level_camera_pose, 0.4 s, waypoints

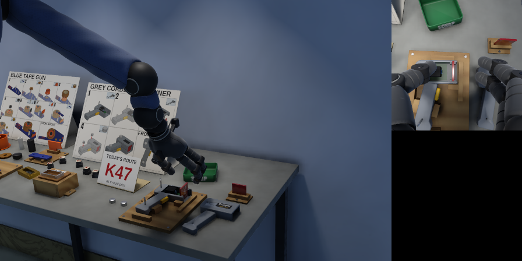R -68 592 1260, 28 85 45, 87 -3 -49, 72, tips 0 -48 176, 15 47 178, -15 46 178. Camera 1520, -2 34 94, 100 5 0
R483648565528585545587497451072t500500500i500500500m500500500

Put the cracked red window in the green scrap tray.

R482648566529584547589494455073
